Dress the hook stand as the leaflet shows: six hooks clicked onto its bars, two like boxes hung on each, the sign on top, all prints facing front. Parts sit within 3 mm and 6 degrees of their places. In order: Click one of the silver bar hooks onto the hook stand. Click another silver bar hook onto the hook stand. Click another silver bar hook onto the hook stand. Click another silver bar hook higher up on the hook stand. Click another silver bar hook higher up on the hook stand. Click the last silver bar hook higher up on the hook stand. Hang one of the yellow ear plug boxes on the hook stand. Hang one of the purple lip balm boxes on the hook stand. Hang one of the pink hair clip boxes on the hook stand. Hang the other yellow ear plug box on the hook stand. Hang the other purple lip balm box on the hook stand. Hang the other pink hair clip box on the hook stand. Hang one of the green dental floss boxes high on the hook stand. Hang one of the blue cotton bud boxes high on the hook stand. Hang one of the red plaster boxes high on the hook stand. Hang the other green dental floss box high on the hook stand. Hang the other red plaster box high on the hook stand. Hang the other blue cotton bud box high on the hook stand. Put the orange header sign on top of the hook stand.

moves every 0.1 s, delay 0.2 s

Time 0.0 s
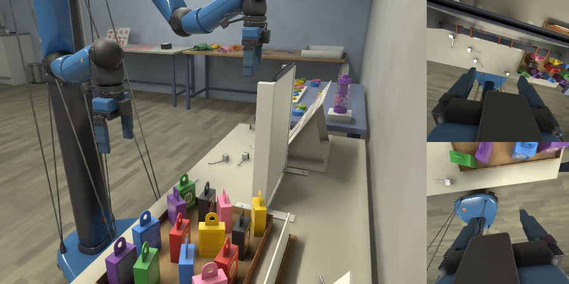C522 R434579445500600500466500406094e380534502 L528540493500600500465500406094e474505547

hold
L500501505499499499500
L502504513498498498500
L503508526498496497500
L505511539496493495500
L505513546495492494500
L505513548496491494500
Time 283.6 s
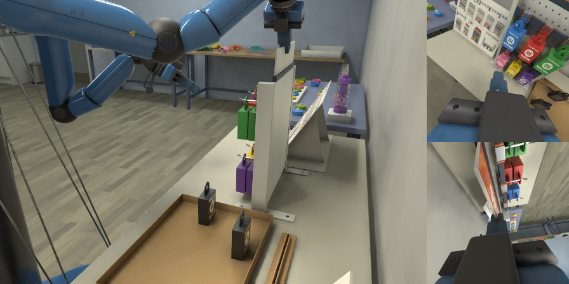C522 R549522480521586546409500541003e471511432 L487559520584554505511492401000e372574513

R500500500500500500521
hold
hold
hold
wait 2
R499499500
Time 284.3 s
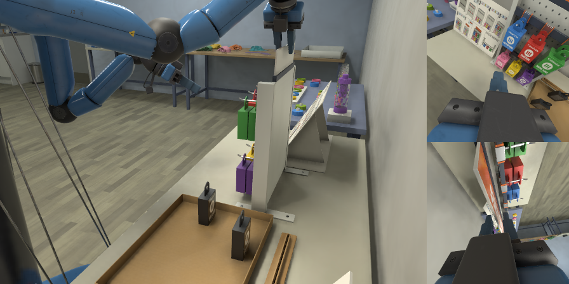C522 R549522480521586546409500540024e470511432 L487559520584554505511492401000e372574513

hold
hold
hold
R500490500
R499480501
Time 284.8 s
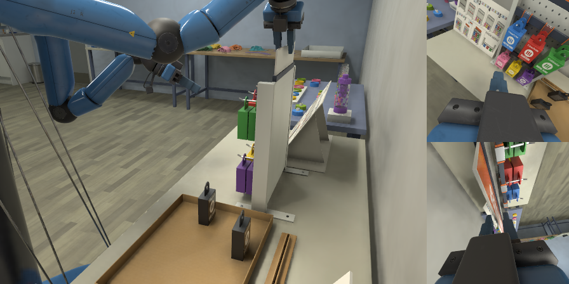C522 R549522480521586546409500541024e470511432 L487559520584554505511492401000e372574513

R495473505501499499500
R489471511502498499500
R478472521504497498500
R469476530506497498500
R469481530505497498500
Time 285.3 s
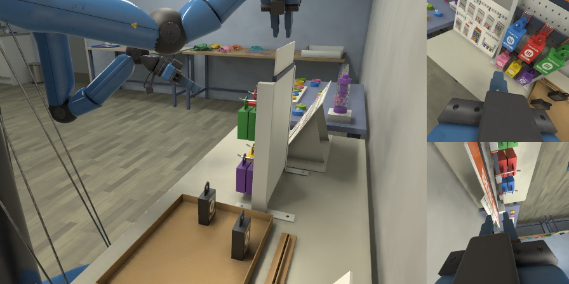C522 R545510484521585549408501539024e472507434 L487559520584554505511492401000e372574513

R474485526504497498500
R482491518504497498500
R489495510
R495497504
hold
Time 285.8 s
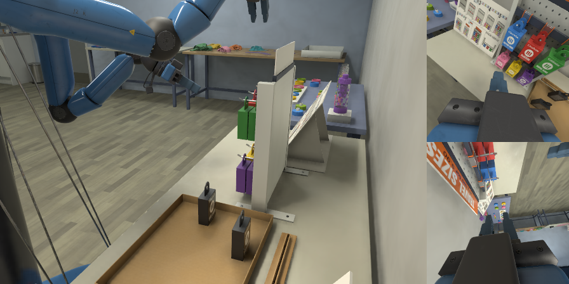C522 R532502497522579557406502534024e467511441 L486559520584554505511492401000e372574513

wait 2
L500500500500500500540
L500500500500500500540
L500500500500500500540
L500500500500500500540
L499500500500500500537
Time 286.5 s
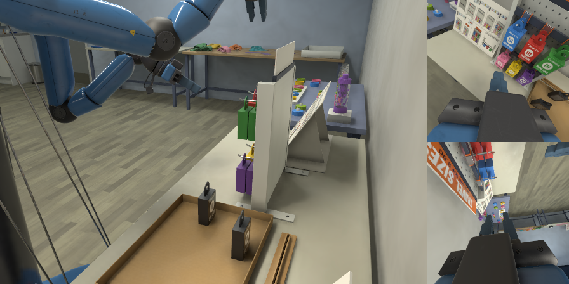C522 R531501498521579557406501534024e467511441 L487560520584554505511492401000e372574513

L499499500
hold
hold
hold
hold
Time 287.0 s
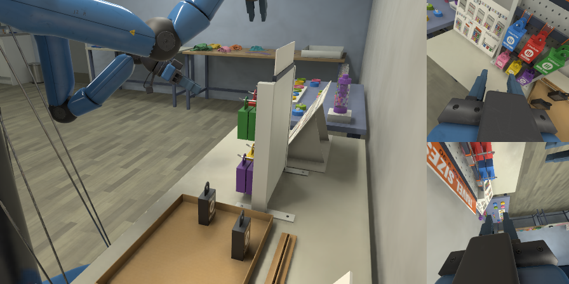C522 R531501498521579557406501534024e467511441 L487559520584554505511492401046e372574513

hold
hold
L500500500
hold
hold
